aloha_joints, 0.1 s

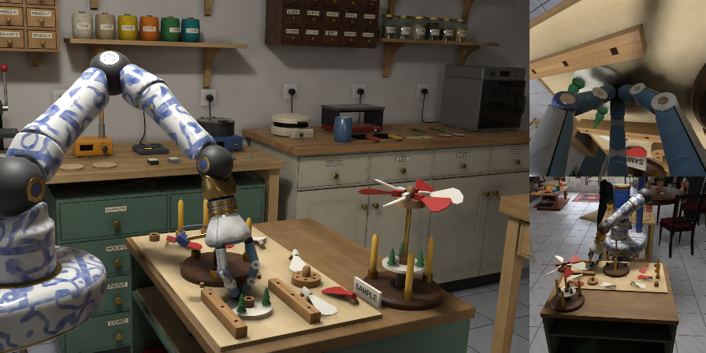R joints 136 -52 108 123 56 38 -101, 450 -155 40, 8 -33 -94, 76 63 -16, 6, tips 0 -12 146, 9 4 146, -10 6 146. Torso joints 540. Base. Camera 0 -1167 519, 43 87 -22, 90 -44 4
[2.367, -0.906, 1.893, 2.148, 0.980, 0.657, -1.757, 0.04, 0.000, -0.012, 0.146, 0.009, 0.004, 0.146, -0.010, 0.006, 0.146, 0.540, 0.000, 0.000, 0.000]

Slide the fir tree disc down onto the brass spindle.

[2.369, -0.908, 1.896, 2.147, 0.982, 0.655, -1.758, 0.00, 0.000, -0.004, 0.142, -0.001, -0.001, 0.141, 0.001, -0.001, 0.140, 0.540, 0.000, 0.000, 0.000]
